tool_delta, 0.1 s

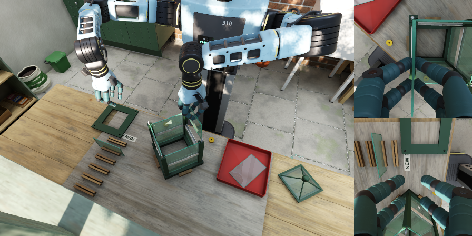R -280 550 509, 1 100 0, 39 0 92, 21, tips 19 -19 131, 19 19 131, -19 19 131, -19 -20 131. L 28 537 418, 2 100 -5, -92 0 -38, 0, tips 19 6 130, 19 -6 130, -19 -6 131, -19 6 131. Camera 810, -4 80 59, 100 5 0

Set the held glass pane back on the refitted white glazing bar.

R500500500500500500499t500500500i500500500m500500500r500500500 L499500508500499500500t500480489i499533474m499535474r499463470
